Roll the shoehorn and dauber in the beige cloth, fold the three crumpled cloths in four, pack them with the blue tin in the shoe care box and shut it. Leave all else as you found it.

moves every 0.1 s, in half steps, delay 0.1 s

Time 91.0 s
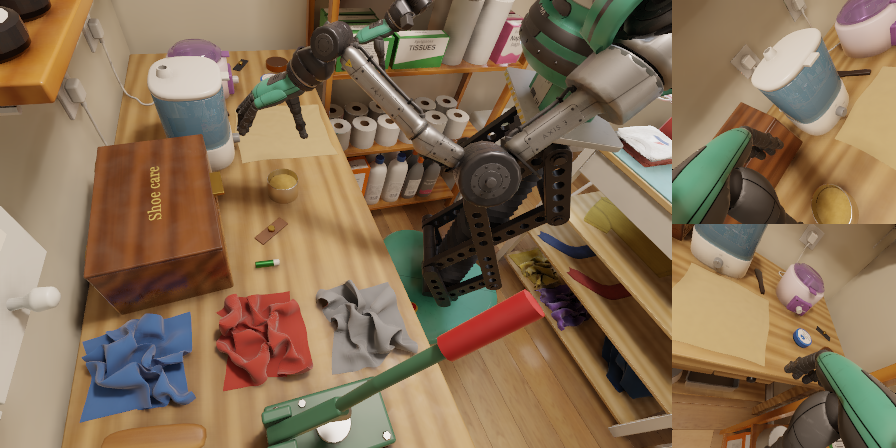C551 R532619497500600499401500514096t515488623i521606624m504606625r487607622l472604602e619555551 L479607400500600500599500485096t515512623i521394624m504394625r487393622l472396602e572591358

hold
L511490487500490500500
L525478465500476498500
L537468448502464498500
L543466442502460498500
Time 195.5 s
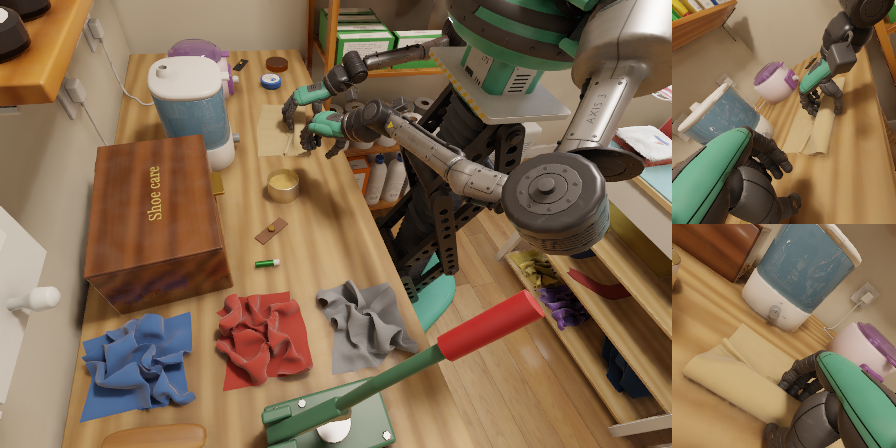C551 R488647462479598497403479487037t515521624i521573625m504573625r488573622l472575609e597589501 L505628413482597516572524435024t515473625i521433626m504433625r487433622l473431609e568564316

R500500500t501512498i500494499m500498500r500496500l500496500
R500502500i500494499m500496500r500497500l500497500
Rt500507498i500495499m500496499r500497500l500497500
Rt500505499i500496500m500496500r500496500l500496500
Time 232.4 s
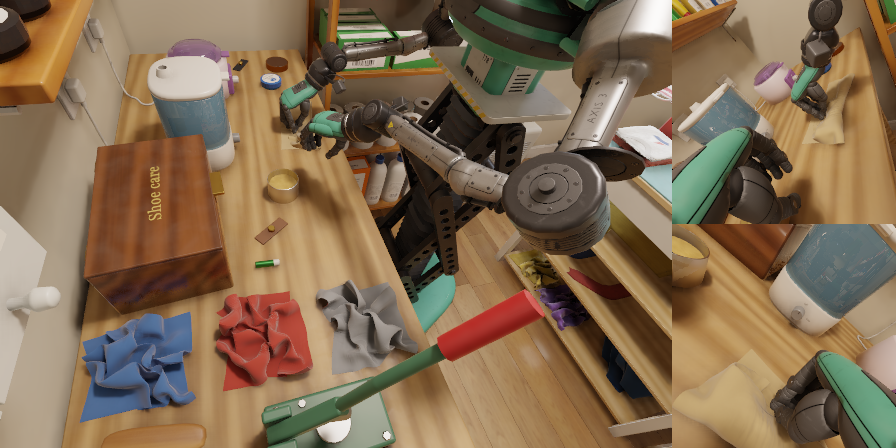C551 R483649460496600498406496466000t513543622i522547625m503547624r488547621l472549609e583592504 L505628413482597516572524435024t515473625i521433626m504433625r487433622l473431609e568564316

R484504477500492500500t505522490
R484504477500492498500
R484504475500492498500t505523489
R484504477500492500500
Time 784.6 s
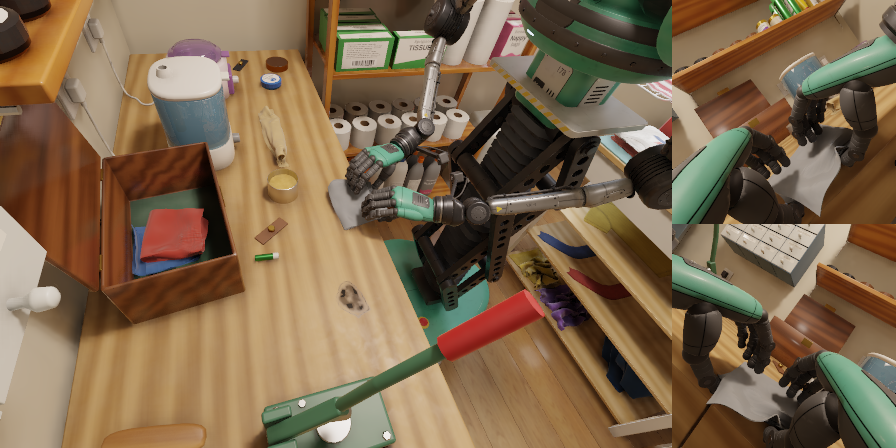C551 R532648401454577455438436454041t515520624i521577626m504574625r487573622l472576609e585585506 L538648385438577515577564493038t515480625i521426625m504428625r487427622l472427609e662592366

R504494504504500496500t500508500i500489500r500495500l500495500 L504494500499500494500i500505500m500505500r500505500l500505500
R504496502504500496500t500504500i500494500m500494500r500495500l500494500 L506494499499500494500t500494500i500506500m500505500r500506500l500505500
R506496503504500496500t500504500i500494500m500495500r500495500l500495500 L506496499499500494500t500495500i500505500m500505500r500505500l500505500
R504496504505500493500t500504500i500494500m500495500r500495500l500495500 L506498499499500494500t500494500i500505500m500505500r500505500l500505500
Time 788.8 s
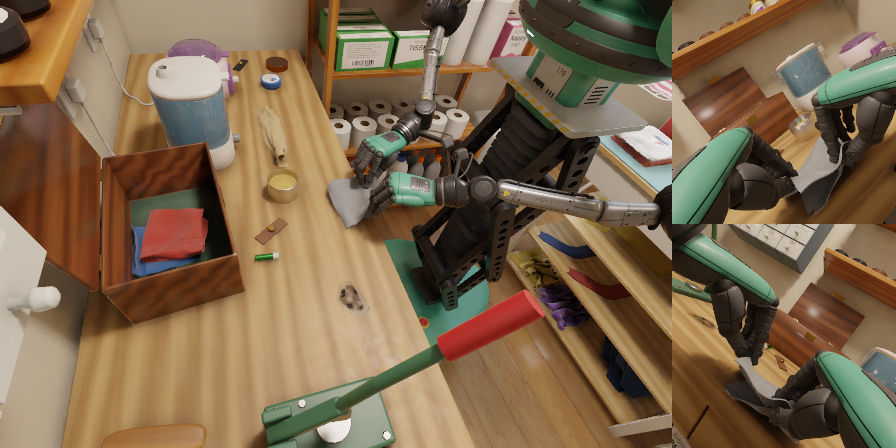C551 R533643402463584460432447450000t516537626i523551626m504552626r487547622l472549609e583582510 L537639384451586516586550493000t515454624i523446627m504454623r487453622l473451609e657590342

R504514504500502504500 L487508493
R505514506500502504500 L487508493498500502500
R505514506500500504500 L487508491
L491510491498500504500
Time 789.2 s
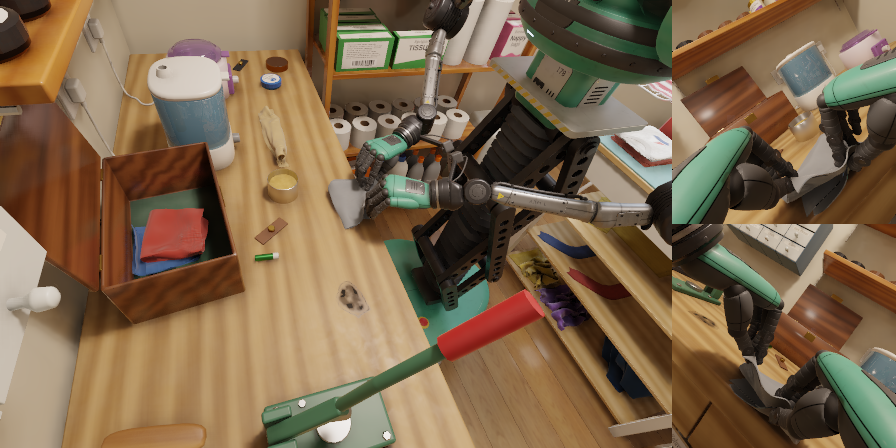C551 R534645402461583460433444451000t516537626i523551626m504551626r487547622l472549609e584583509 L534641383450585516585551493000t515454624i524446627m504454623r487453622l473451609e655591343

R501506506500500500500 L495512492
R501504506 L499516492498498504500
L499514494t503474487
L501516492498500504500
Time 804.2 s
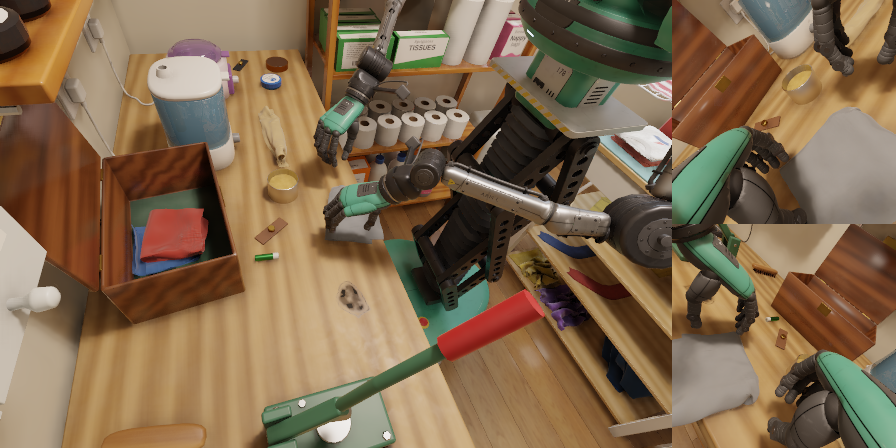C551 R515632411502598483428490432024t515527624i521566626m504566625r487567622l472569610e556560513 L523641369497600500599503483060t515490624i521415626m504415626r487415622l473414610e626587329

L513508489500500504500
L511510491500500504500
L507520493
L504530498
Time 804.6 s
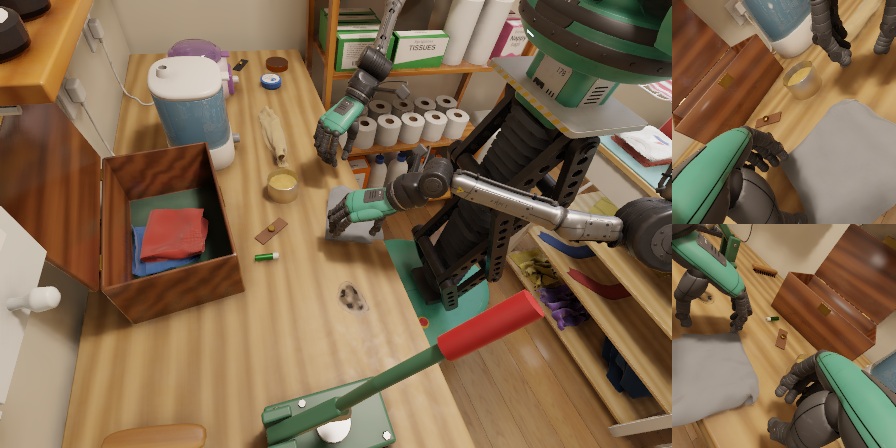C551 R515632411502598483428490432024t515527624i521566626m504566625r487567622l472569610e556560513 L525643367494600501598506483062t515492624i521415626m504414626r487414622l472412609e629587328

L502528502
L500518500
L500510500
L500508500
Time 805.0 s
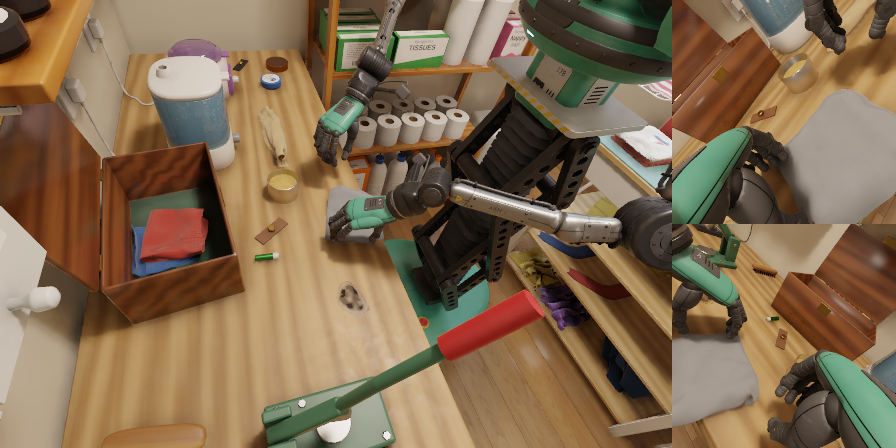C551 R515632411502598483428490432024t515527624i521566626m504566625r487567622l472569610e556560513 L525648367494600501598506483062t515492624i521415626m504414626r487414622l472412610e629587329

hold
Lt500502500i500497500m500498500r500498500l500498499
L496500500500498500500
L494500501500496500500t500502500m500498500r500497500
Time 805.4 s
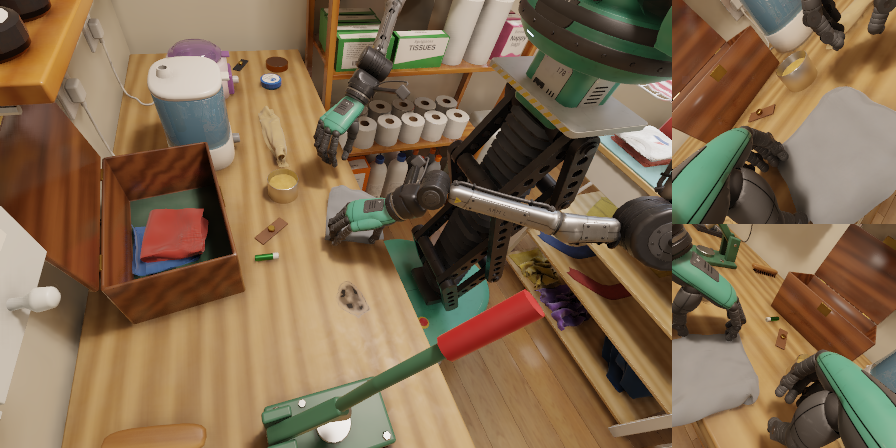C551 R515632411502598483428490432024t515527624i521566626m504566625r487567622l472569610e556560513 L526649367494600501598506483064t515493624i521414626m504413626r487413622l472411609e629587329

L492498499t500504500i500497500m500497500r500496500l501498500
L494498499500496500500r500497500l501500500
L494498499t500505500i500495500m500495500r500496500l500497499
L494500501500496498500t500503500i500497500m500497500
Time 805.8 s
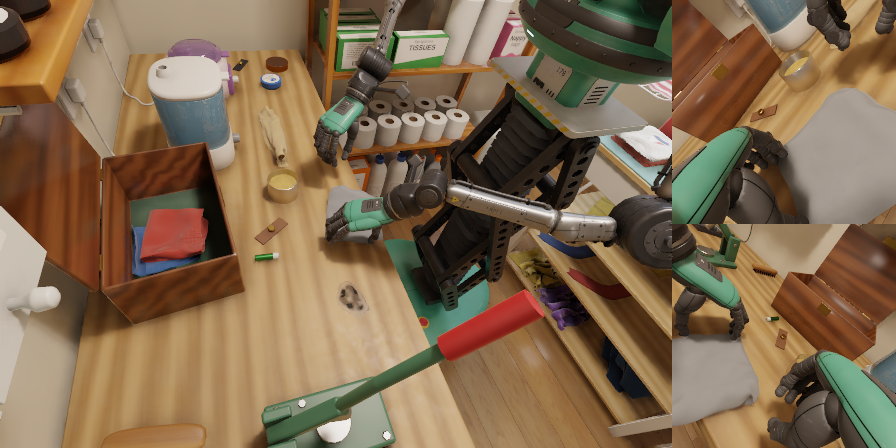C551 R515632411502598483428490432024t515527624i521566626m504566625r487567622l472569610e556560513 L524649367494600500599506486071t515496624i521410626m504410626r487409622l473409609e628588330

L494500501500496498500t500505500i500495500m500495500r500495500l499495498
L494500501t500503500i500497500r500497500
L494500499500496500500t500505500i500495500m500495500r500495500l500495498
L494500499500496500500t500503500l500498499
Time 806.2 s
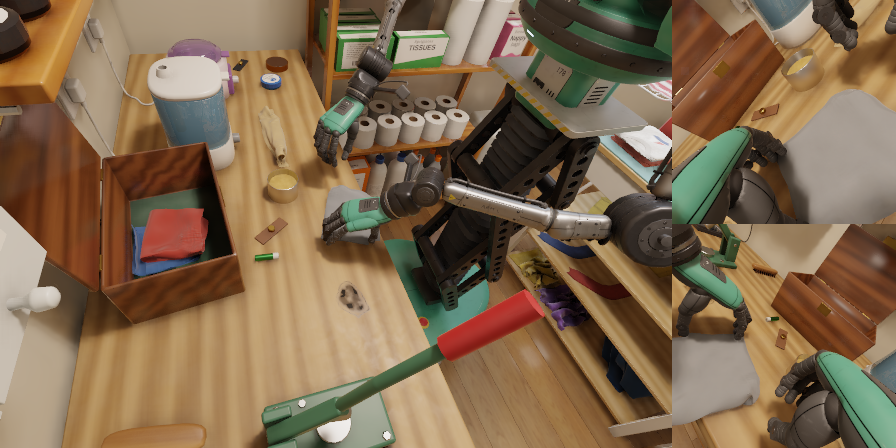C551 R515632411502598483428490432024t515527624i521566626m504566625r487567622l472569610e556560513 L523649367495600500599505488081t515501624i521405626m504405626r487405622l472405607e627588331

L494500499500496500500t500505500i500495500m500495500r500495500l500496498
L494500499500496500500t500503500
L494498499500496498500t500505499i500496499m500495499r500495500l500496498
L494498499500496498500
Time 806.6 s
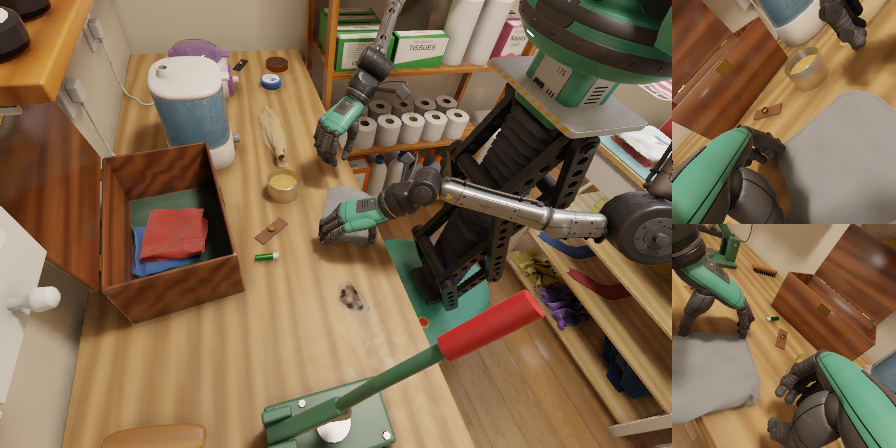C551 R515632411502598483428490432024t515527624i521566626m504566625r487567622l472569610e556560513 L522649366495600500599505491092t515507624i522399626m504400626r487399622l472400605e626589333

L494498499500496500500t500505499i500496499m500495500r501496499l500497498
L494500499500496500500
hold
Lr500499500l500499500
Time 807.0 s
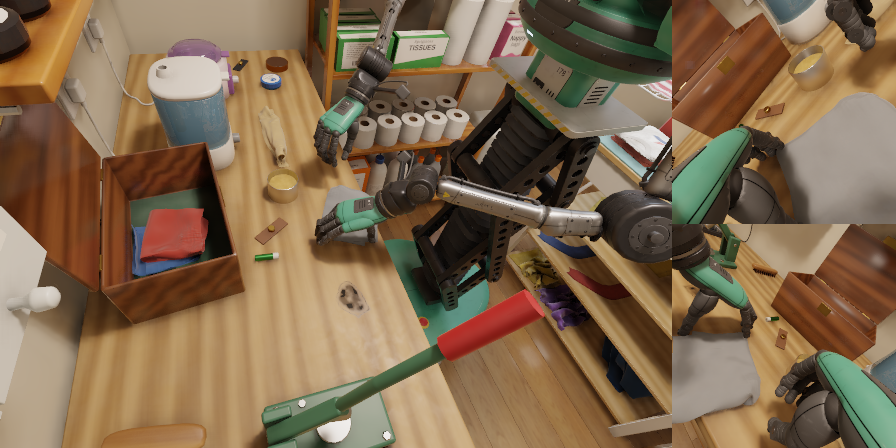C551 R515632411502598483428490432024t515527624i521566626m504566625r487567622l472569610e556560513 L520649366496600500600504494096t515512623i522395624m504395625r488395621l472397603e625589334

hold
hold
hold
L500488500
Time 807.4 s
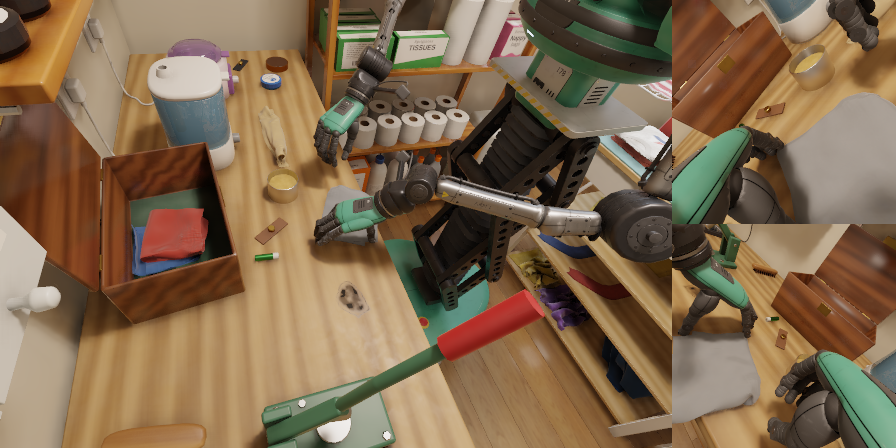C551 R515632411502598483428490432024t515527624i521566626m504566625r487567622l472569610e556560513 L520649366496600500600504494096t515512623i522395625m504394626r488394621l472396603e625589334

L500474500
L500466500
Rt500497501i500503500m500503500r500503500l500503500 L500466500500502500500t500493501i499505501m500502500r500503500l500502501
R499496508502504502500t500495501i500505500m500505500r500505500l500505500 L500472502500512500500t500488501i499510501m500508500r500509500l500506503
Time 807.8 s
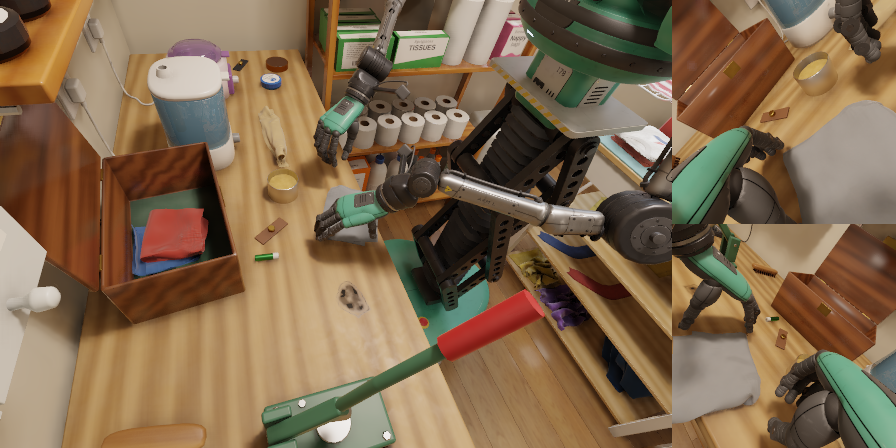C551 R515632411502598483428490432025t515527624i521567626m504567625r487567622l472570610e556560513 L520643366496600500600504494096t515510623i521396625m504395626r488395621l472397603e625589332

R496492516504510502500t500496500 L500478504500524500500t500485501i500514501m500511500r500512500l500508504
R494490521504514502500 L503482506500532500500t500494500i500510500m500511500r500512500
R496490518504514502500 L503482506500534500500t500495500i500503500m500504500r500505500l501506503
R496490518504512504500 L503482506500532498500i500502500m500505500r500504500l500501501
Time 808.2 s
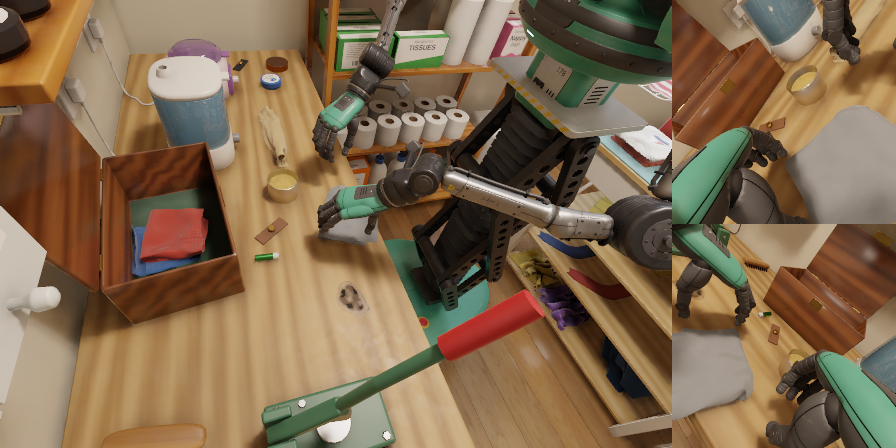C551 R514631414500599485423491437033t514523624i521571626m504571625r487572622l472574610e557560514 L521639367496600501597504474074t515498624i521410626m504407626r488408621l472405607e624585326

R494488521504512504500 L503482506500532498500t500495500i500500499m500500499l500503501
R494490521504514502500e501492508 L503482506502532498500t500491500i500503500m500502500l500502501
R496490518504512502500 L502484504502530500500t500499500i500499500e483474471
R497494512504508502500 L500488502500520500500t500503500i500500501m500503500
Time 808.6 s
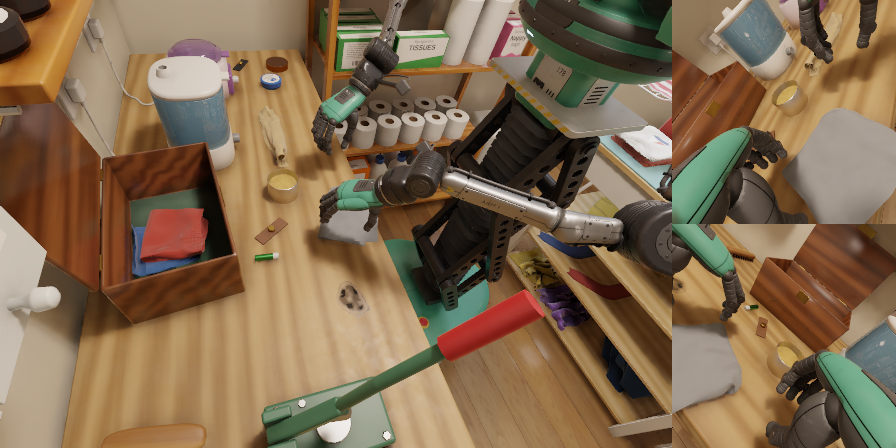C551 R513629418497599488418491444033t514523624i521571626m504571625r487572622l472574610e558558516 L521636368497600502589504454066t515491624i521411626m504408625r488410621l472408608e620580321

Li500499500
hold
hold
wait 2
L504508498502494502500t500497500i500502500m500503500r500503500l500503501
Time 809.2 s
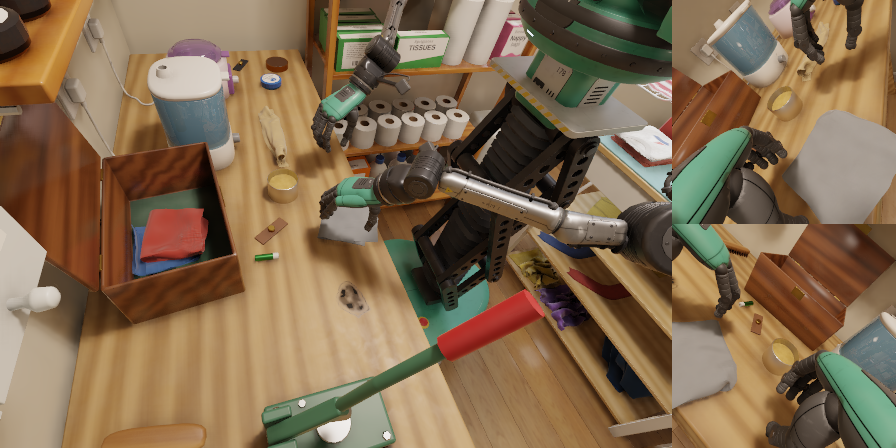C551 R512628419496599490417491445034t514523624i521571626m504571625r487572622l472574610e558558516 L521635368497600501587504451070t515496624i521410626m504411625r488410621l472408608e619579320

L506516495502488504500t500491500i500507500m500508500r500509500l500508501
L508520495503484506500t500490500i500511500m500510500r500510500l500508501
L508518495503484506500t500493500i500503500m500502500r500505500l500504500
L509518493503484506500t501500500i500501500m500501500l500499500
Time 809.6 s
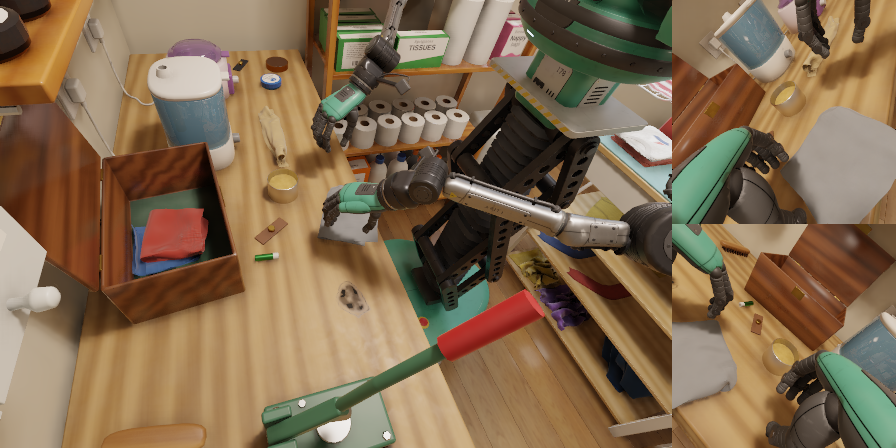C551 R512628419496599490417491445034t514523624i521571626m504571625r487572622l472574610e558558516 L522639367493600503591507459052t515487624i521419626m504419625r488419621l473417610e624581321

L507520493503484506500t500498500i500503500m500503500r500502500l500502500
L508522495503484506500t501491499i500507499
L506522495500484504500t500499500i500501500m500501500l500500499
L504526496500490502500t500496500i500503500m500502500l500501500
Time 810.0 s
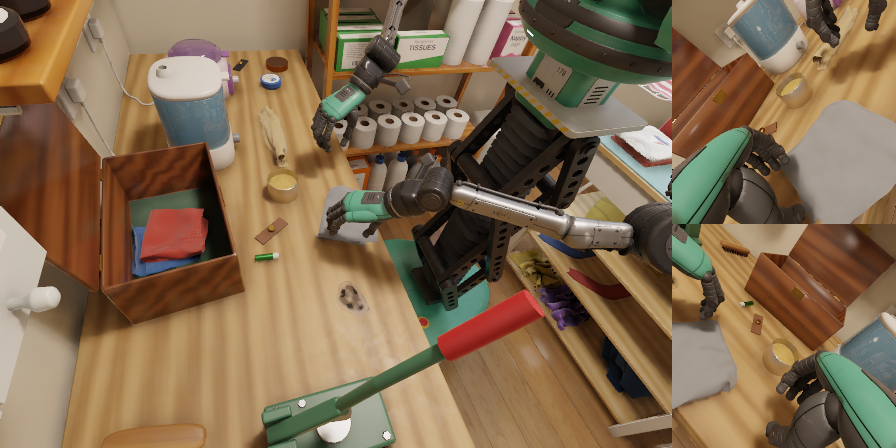C551 R512628419496599490417491445034t514523624i521571626m504571625r487572622l472574610e558558516 L523643366490599503595511470045t516482624i521422625m504421625r488421621l473418609e628584324

L502530498t499503500i500499500m500501500l500501500
L502526500m500501500
L500518500
L500512500t500501500
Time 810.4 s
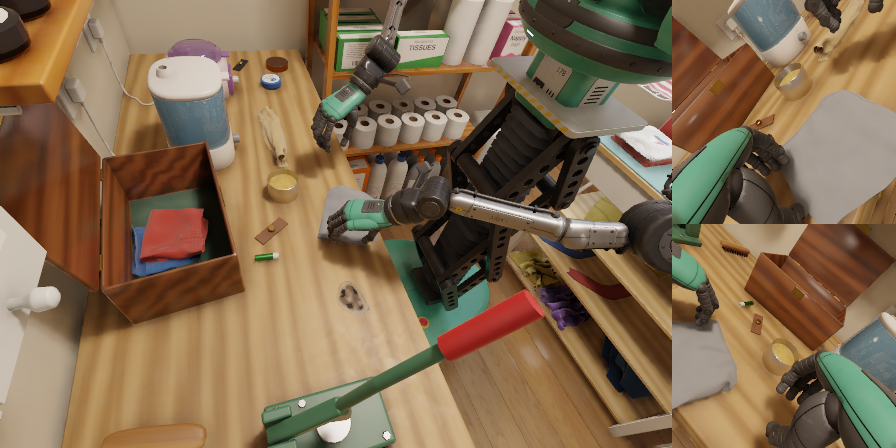C551 R512628419496599490417491445034t514523624i521571626m504571625r487572622l472574610e558558516 L524648366489599503595511471047t515484624i521422625m504422625r488421621l473419609e629585326

L500510500
hold
L500504500t500503500i500498500m500497500r500498500l500498500
L498504500500498500500
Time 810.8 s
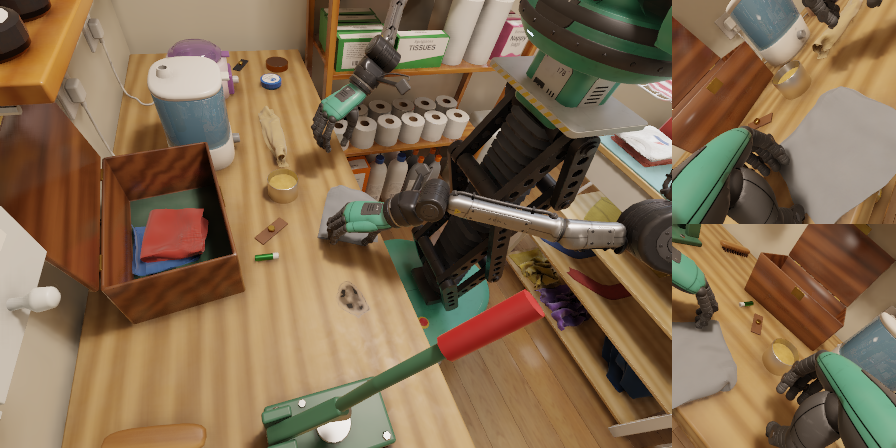C551 R513628419496599490417491445034t514523624i521571626m504571625r487572622l472574610e558558516 L524649366489599503595511471048t515485624i521421625m504421625r488421621l473419609e628585326

L496504500500496498500t501504500i500498500r500497500l500498500
L496504498500496498500t501506500i500497500m500497500r500497500l500497500
L494504499500496498500t501506501m500498500
L494504501500496498500t501508501i500496500m500496500r500496500l500497500
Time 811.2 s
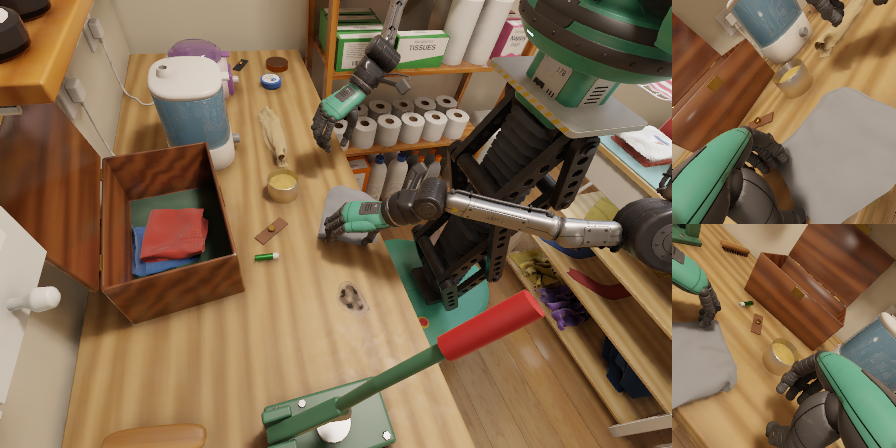C551 R512628419496599490417491445034t514523624i521571626m504571625r487572622l472574610e558558516 L522649366490599503596510474056t515489624i521418625m504418625r488417621l472415609e627586327

L496504500500496498500i500498500m500498500r500498500
L496504500500496498500t501509500i500495500m500495500r500495500l500497500
L496504498500496500500i500497500m500497500r500497500l500497500
L496504498500496500500t501509499i500495500m500495500r500495500l500497499
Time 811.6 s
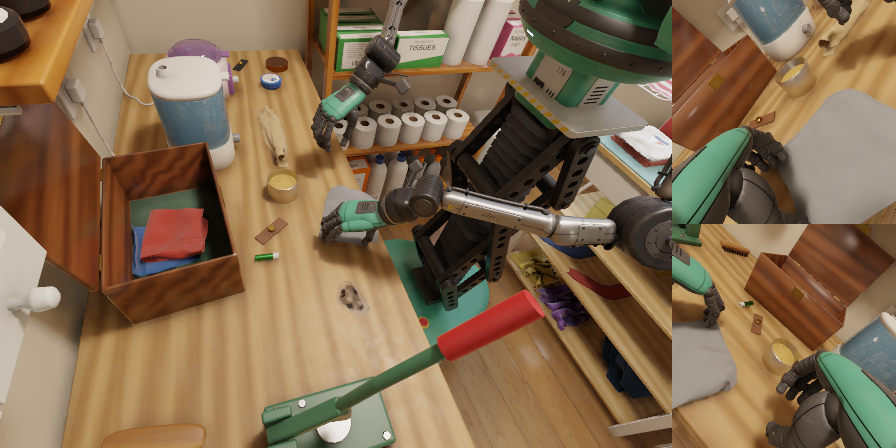C551 R512628419496599490417491445034t514523624i521571626m504571625r487572622l472574610e558558516 L521649366492600502597509476067t515496625i521413625m504413625r488413621l472411609e626587328

L496504498498496500500t501507499i500496500m500496500r500496500l500497499
L496504500498494498500t501508499i500495500m500495500r500495500l500495498
L496504498l500494498
L494502499500496500500t500507499i500496500m500496500r500496500l500494498
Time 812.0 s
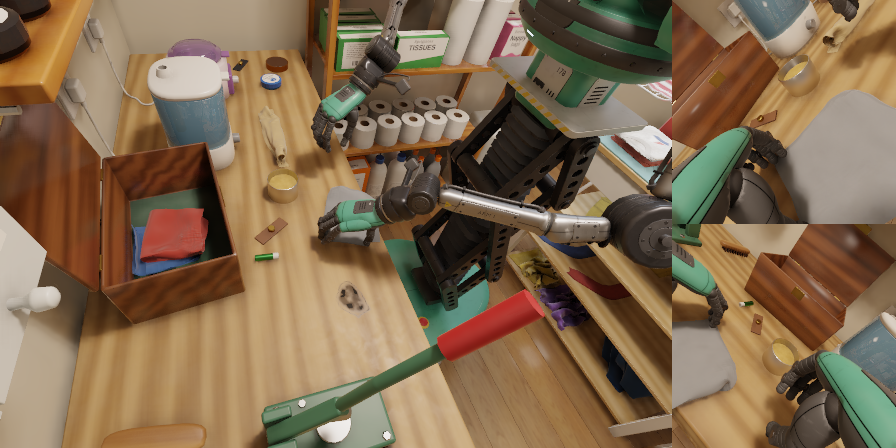C551 R512628419496599490417491445034t514523624i521571626m504571625r487572622l472574610e558558516 L520649366492600501598508479080t516503624i521408625m504408625r488408622l473408608e625587330

L494502499500496500500t500504500m500497500
hold
Lt500499500
Lt500498500
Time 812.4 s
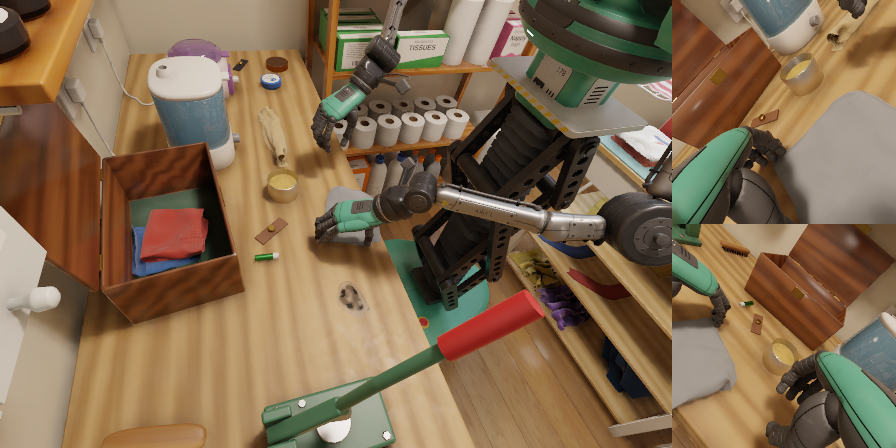C551 R513628419496599490417491445034t514523624i521571626m504571625r487572622l472574610e558558516 L519649366493600501598507481085t515506624i521406625m504405625r488405622l473405607e625588331

Lt499497500
Lt499496501
Lt499496501
Lt499495501
hold
Lt500495501
L502500500503500506500t500497501i500501500m500501500r500503500l500501501
L506496499503500514500t501491501i500505500m500503500r500506500l500505502
L510496497504502520500t501485501i500508501m500504500
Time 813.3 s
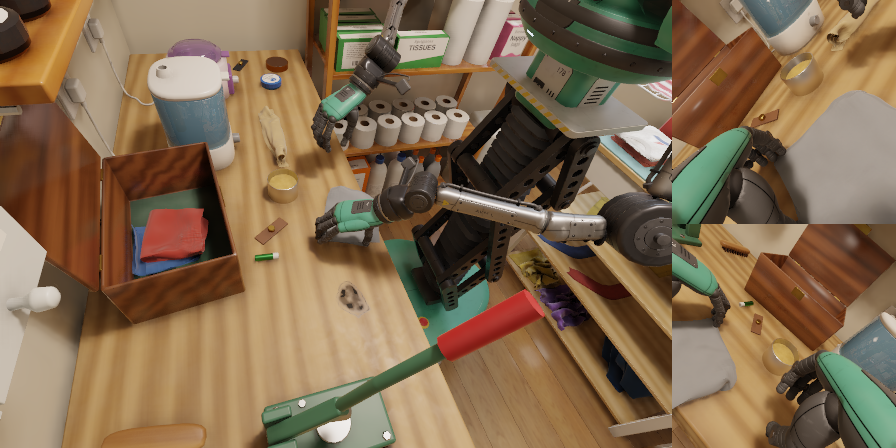C551 R512628419496599490417491445034t514523624i521571626m504571625r487572622l472574610e558558516 L520649366491600502598509481081t515503625i521406625m504406625r488407622l473406607e627588330

L512494499504502522500t501480501i500509501m500505500r500504500
L512498497504502520500t501480499i500510500m500506500r500504500l500503501
L510500499503504514500t500504499i500502499m500504500r500505500l500505500
L510500499503504510500t500505499i500503499m500508500r500509500l500510500
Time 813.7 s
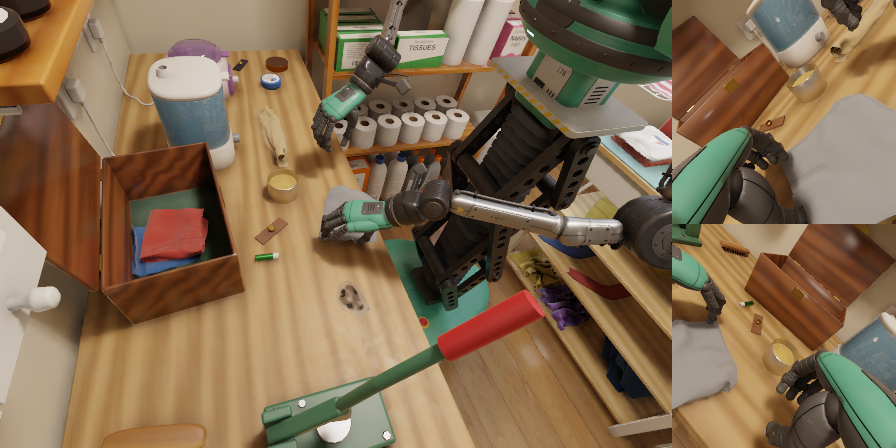C551 R513628419496599490417491445034t514523624i521571626m504571625r487572622l472574610e558558516 L521648366478598504596522480052t516482625i521418626m504412625r488413621l473411609e633588329

L508500499503506506500t499501500i500505500m500511500r500505500l500509500
L510502499501506506500t500497500i500505500m500505500r500505500l499504500
L510502499501506506500t500497500i500505500m500505500r500504500l500502500
L512504499501504506500t500496500m500501500r500507500l500503500
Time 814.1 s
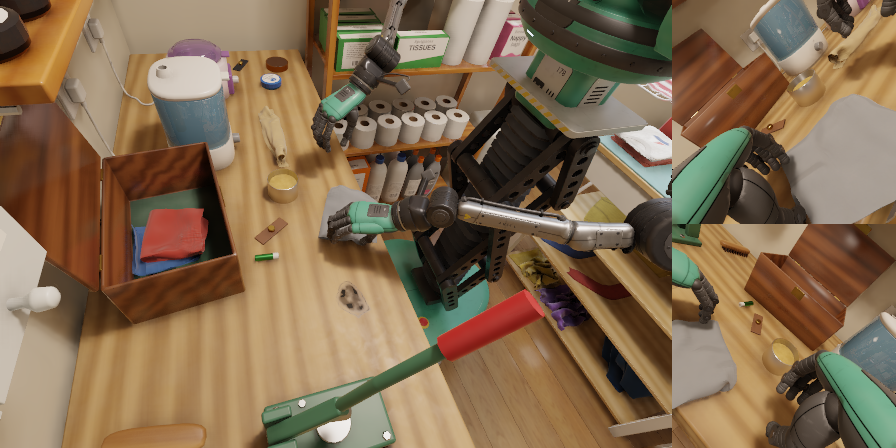C551 R512628419496599490417491445034t514523624i521571626m504571625r487572622l472574610e558558516 L523647366474596506594527477048t515485625i521422625m504421625r488420622l473421609e635587327

L512504499503504506500t501486498i500508499m500505499r500507500l500505500
L510502499503506506500t502477495i500513498m500508499r500506500l500505500
L508502499503506506500t500504500i500499500m500501500r500498500l500498500
L506500497500504504500i500494501
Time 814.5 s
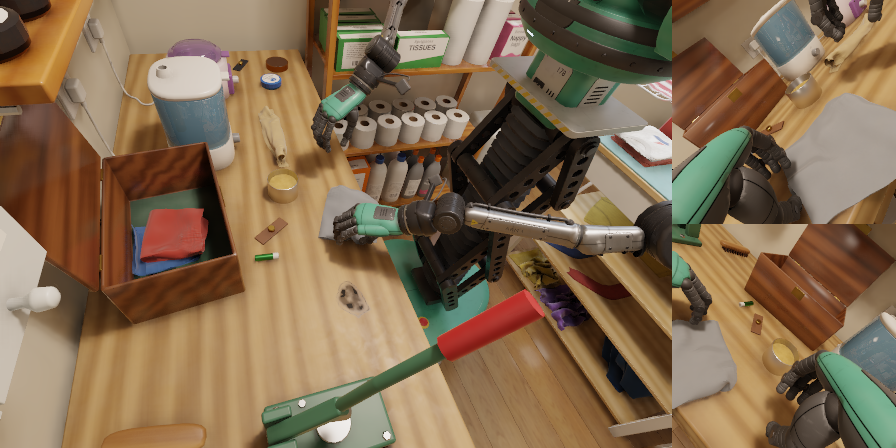C551 R512628419496599490417491445034t514523624i521571626m504571625r487572622l472574610e558558516 L525648365471595508592531474022t516467622i521432624m504427624r488428622l473426609e637585325

hold
L500500500498500496500
L498504502496500484500t500506501i500499500
L496506502494500476500
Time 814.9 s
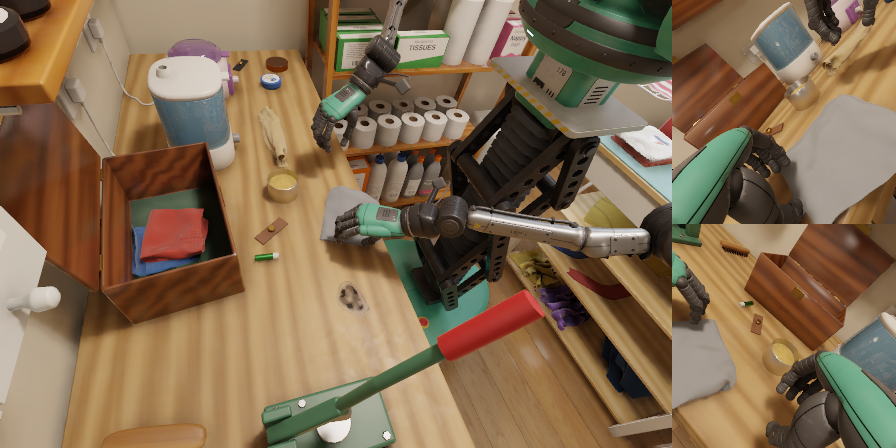C551 R513628419496599490417491445034t514523624i521571626m504571625r487572622l472574610e558558516 L526648365471595508591530473040t515479624i521424625m504424625r488424622l473422609e636585324

L494508501492500475500t500506501
L494508501492500475500t500506501
L496510502493500473500t499507501
L498508500494500478500
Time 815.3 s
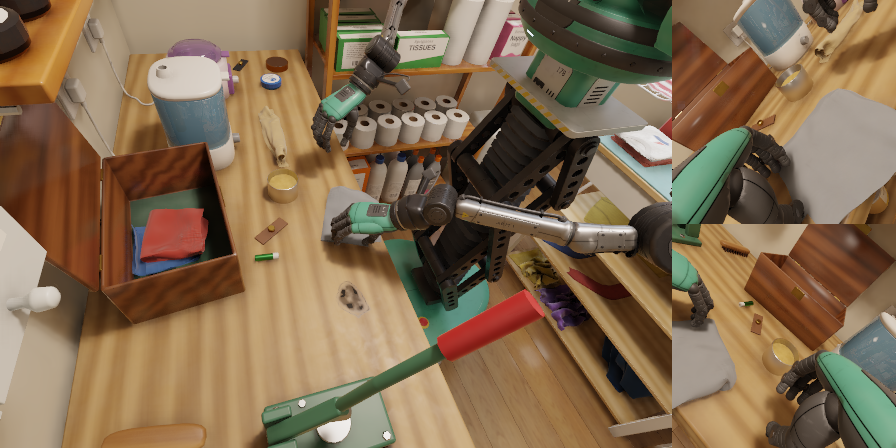C551 R512628419496599490417491445034t514523624i521571626m504571625r487572622l472574610e558558516 L525649366488599503595512472042t515481624i521424625m504424625r488423622l473422609e628584324

L500506500497500488500
L500504500t500508500i500498500m500497500r500497500l500497500
L498504500500498500500
L496504500500496500500t501509500i500496500m500496500r500496500l500496500
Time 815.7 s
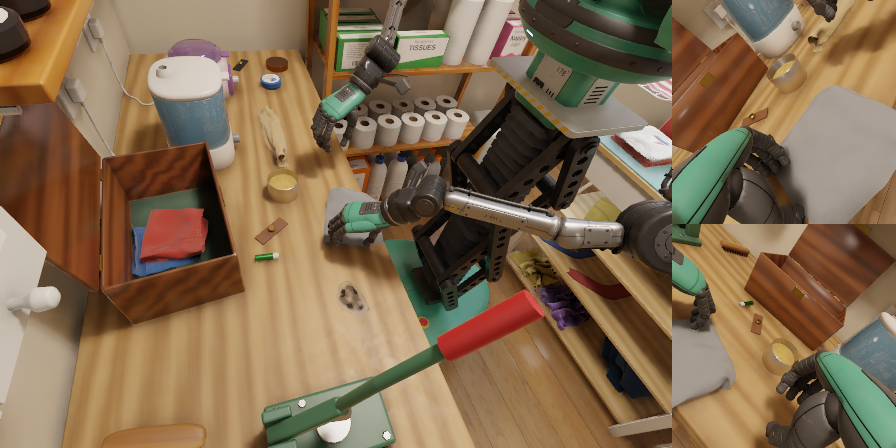C551 R512628419496599490417491445034t514523624i521571626m504571625r487572622l472574610e558558516 L525649366496600501596504471048t514486625i521423625m504423625r488422622l473420609e625584325

L494504499500494500500m500497500
L494504499t501508499i500495500m500496500r500496500l500496500
L494504499500496500500
L496504500500496500500t501507499i500495500m500495500r500495500l500497500
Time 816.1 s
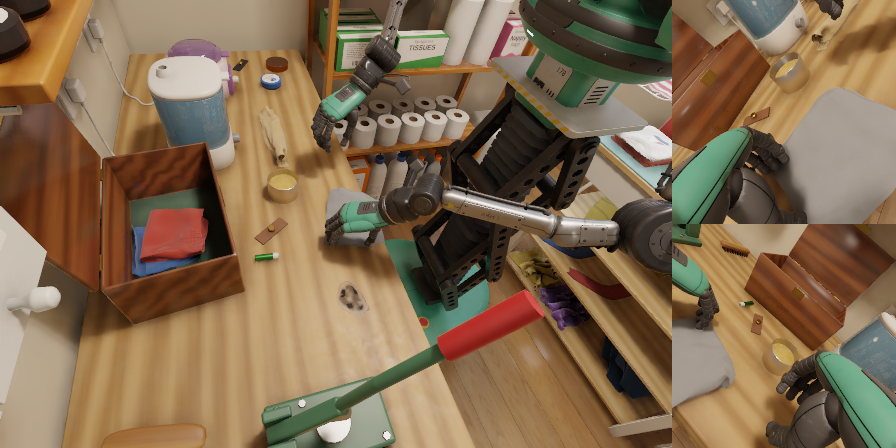C551 R512628419496599490417491445034t514523624i521571626m504571625r487572622l472574610e558558516 L523649366497600501597503474058t515492624i521418625m504418625r488418622l473415609e625585326

L496502500500496500500t501506500i500497500l500497500
L494502501500496500500t501507500i500496500m500493500r500495500
L494502499500496500500r500497500
L494502499500494500500t501507500i500496500m500492501r500496500l500496499
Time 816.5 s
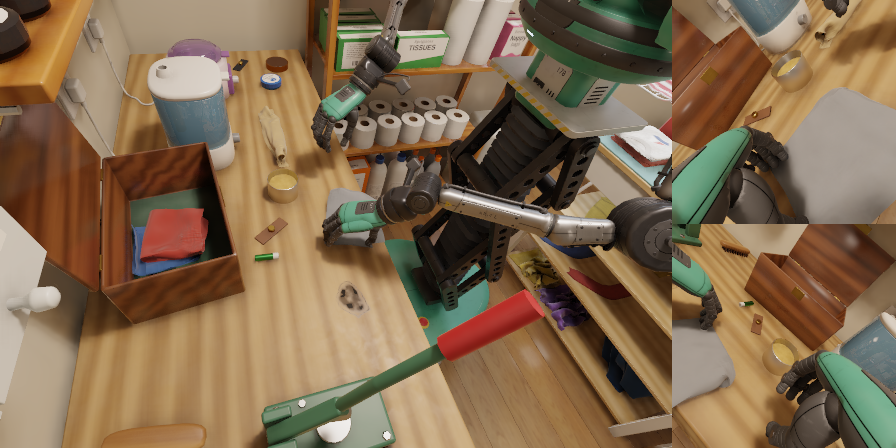C551 R513628419496599490417491445034t514523624i521571626m504571625r487572622l472574610e558558516 L522649366497600500597503477068t515497624i521414625m504414625r488413622l472412609e624585327

L494502499i500497500m500493501
L494502501500496502500t500506500i500495500m500492500r500496500l500495498
L494502501500496500500
L496502500500496500500m500499500
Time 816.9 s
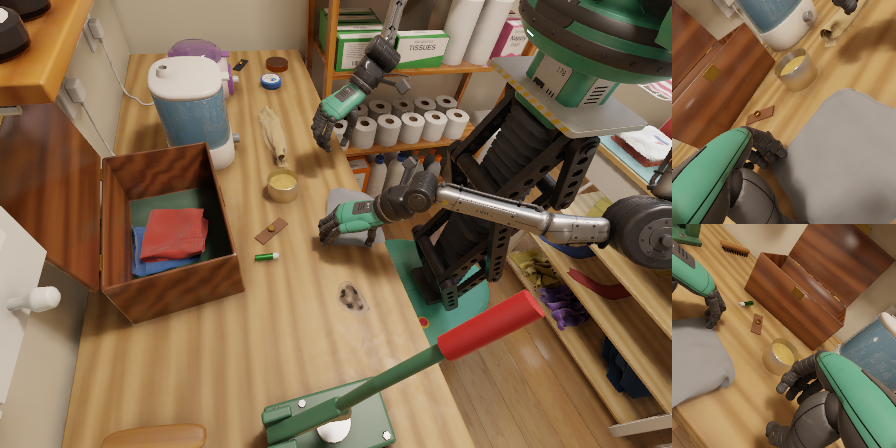C551 R512628419496599490417491445034t514523624i521571626m504571625r487572622l472574610e558558516 L521649366497600500598503480080t515502624i521409625m504405625r488409622l473408608e623586328

Lt500499500i500501500m501500500r500501500l500499500
Lt500489501i500505500m500503500r500504500l500501501
Lt500480501i499509500m500505500
Lt501476501i499510500m500506500r500503500l500502501
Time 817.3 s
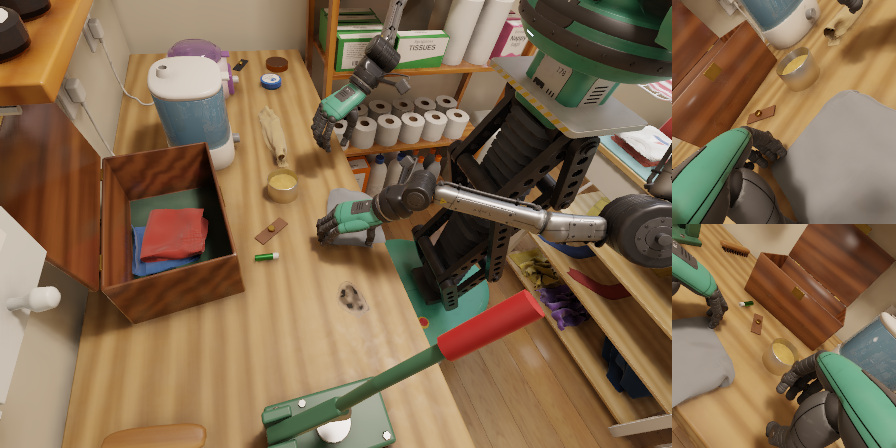C551 R512628419496599490417491445034t514523624i521571626m504571625r487572622l472574610e558558516 L521650366498600500598502481077t515500624i521411625m504406625r488410622l473409609e623586329

Lt501484500m500506500r500504500l499503500
Lt501492499i500505500m500506500r500507500l499505500
Li501505500m500507500r500510500l500509500
Lm500506500r500509500l500508500
